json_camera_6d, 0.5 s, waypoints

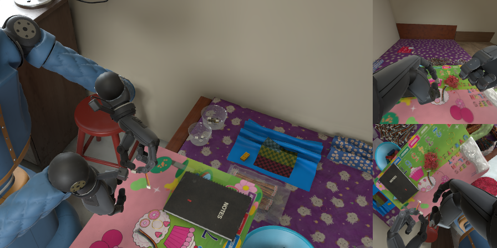R -152 140 947, 26 -25 93, -7 96 28, 1, tips 17 34 107, 25 59 109, 6 44 75, -13 40 67. L -120 116 1002, -15 98 13, -97 -17 17, 0, tips 17 -33 107, 25 -56 109, 6 -44 67, -13 -41 60. Camera 1254, 4 -69 -72
{"right": {"position": [-0.152, 0.140, 0.947], "rotation": [0.962, 0.141, -0.234, -0.072, 0.957, 0.282], "gripper": 0.001, "thumb": [0.017, 0.034, 0.107], "index": [0.025, 0.059, 0.109], "middle": [0.006, 0.044, 0.075], "ring": [-0.013, 0.040, 0.067]}, "left": {"position": [-0.120, 0.116, 1.002], "rotation": [-0.188, 0.100, -0.977, -0.970, -0.174, 0.169], "gripper": 0.000, "thumb": [0.017, -0.033, 0.107], "index": [0.025, -0.056, 0.109], "middle": [0.006, -0.044, 0.067], "ring": [-0.013, -0.041, 0.060]}}

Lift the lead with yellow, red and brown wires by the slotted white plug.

{"right": {"position": [-0.153, 0.142, 0.948], "rotation": [0.896, 0.347, -0.276, -0.205, 0.876, 0.437], "gripper": 0.001, "thumb": [0.017, 0.034, 0.107], "index": [0.025, 0.059, 0.109], "middle": [0.006, 0.044, 0.076], "ring": [-0.013, 0.040, 0.067]}, "left": {"position": [-0.136, 0.138, 0.974], "rotation": [-0.171, 0.013, -0.985, -0.973, -0.163, 0.166], "gripper": 0.000, "thumb": [0.018, -0.036, 0.106], "index": [0.025, -0.053, 0.108], "middle": [0.006, -0.044, 0.067], "ring": [-0.013, -0.041, 0.060]}}
